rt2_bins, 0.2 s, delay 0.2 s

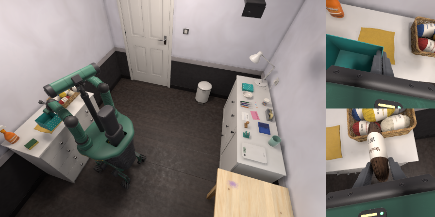R 468 -216 279, 48 13 -87, 26 -97 0, 42. L 473 154 280, 64 6 -77, 9 -100 0, 1. Base. Camera -927 534 1447, 29 -59 -75, -89 -45 0

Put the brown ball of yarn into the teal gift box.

0 128 128 128 128 128 128 179 128 128 128 128 128 128 254 134 149 141
